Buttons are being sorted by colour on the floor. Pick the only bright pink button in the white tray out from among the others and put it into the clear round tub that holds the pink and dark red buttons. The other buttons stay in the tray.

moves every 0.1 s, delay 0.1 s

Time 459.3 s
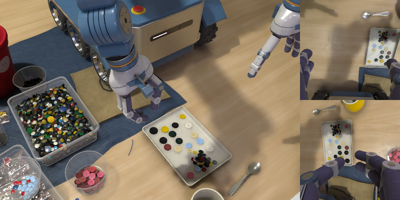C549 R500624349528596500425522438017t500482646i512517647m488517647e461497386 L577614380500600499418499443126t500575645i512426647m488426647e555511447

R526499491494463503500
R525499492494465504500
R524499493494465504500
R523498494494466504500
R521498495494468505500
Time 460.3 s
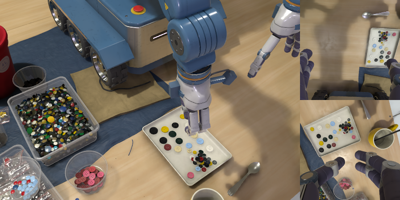C549 R523624341507600504530502405017t500482646i512517647m488517647e484512393 L577614380500600499418499443126t500575645i512426647m488426647e555511447

R511498499496482504500
R508498500497486503500
R505498501498489502500
R502498502
R500498502499498500500
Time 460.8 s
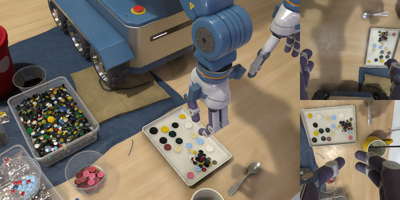C549 R528624340501600500555500417017t500482646i512517647m488517647e489517396 L577614380500600499418499443126t500575645i512426647m488426647e555511447

hold
hold
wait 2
R498497503 L498498503
hold
R498497502
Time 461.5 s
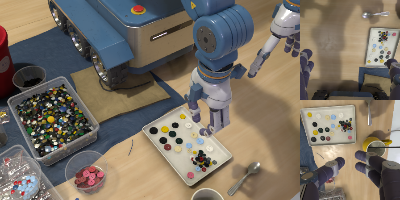C549 R529624340501600500556499417017t500482646i512517647m488517647e489517396 L577614380500600499418499443126t500575645i512426647m488426647e555511447

R498498502
hold
hold
R498501503 L499501503
R498506503e500528500 L499506503e504525500
R498512502e500535500 L499512502e504531500
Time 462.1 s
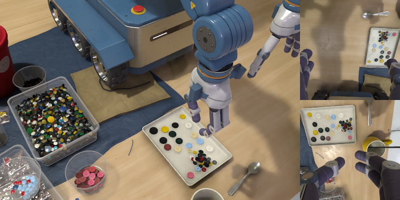C549 R528624340501600500556499417017t500482646i512517647m488517647e489517396 L576615380500600499418499443126t500575645i512426647m488426647e555511447

R498518502e500540500 L498518502e504537500
R498521502e500544500 L498521502e504540499
R498526503e500548501 L498526503e505545500
R499523503e500545501 L499523502e505542500
R498519503e500541501 L499519502e504538500
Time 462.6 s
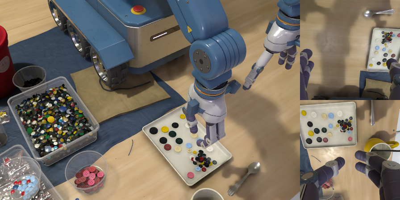C549 R528636340501600500556499417017t500482646i512517647m488517647e489528396 L576627380500600499418499443126t500575645i512426647m488426647e555521447

R498517502e499539501 L499517502e504536500
R498515502e499537500 L499516502e504535500
R499515503e500536501 L499516503e504534500
R499516503e500537501 L499516503e503534500
R498519502e500540500 L498519502e503537500
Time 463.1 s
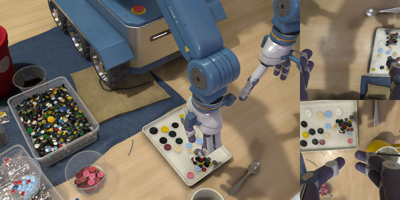C549 R528645340501600500556499417017t500482646i512517647m488517647e489539396 L577635380500600499418499443126t500575645i512426647m488426647e555532447

R498519502e499540500 L498520501e503538500
R498518502e499539500 L499518502e504537500
R498519503e500539501 L499518502e504536500
R498517503e500537501 L499516502e503534500
R499516502e500536501 L499517502e503534500
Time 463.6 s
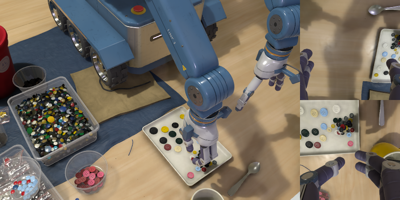C549 R528657340501600500556499417017t500482646i512517647m488517647e489550396 L576647380500600499418499443126t500575645i512426647m488426647e555543447

R499519502e500539501 L499520502e503537500
R498521502e500541500 L499522502e503539500
R498521502e499541500 L499522502e503539500
R499520502e500539500 L499520502e503537500
R499517502e500535500 L499516502e503533500
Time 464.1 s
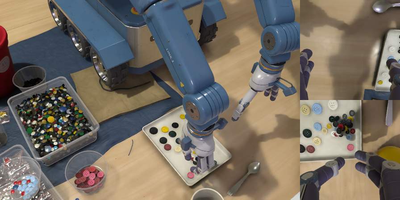C549 R528668340501600500556499417017t500482646i512517647m488517647e489561396 L576659380500600499418499443126t500575645i512426647m488426647e555554447

R499510502e500528500 L499510502e502527500
R498504502 L499504502
L499501502
hold
R499499502
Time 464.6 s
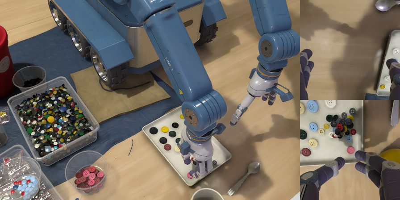C549 R528672340501600499556499417017t500482646i512517647m488517647e489566396 L577662380500600499418499443126t500575645i512426647m488426647e555560447

hold
hold
R499502504
R499507505
R499512506
R499516505
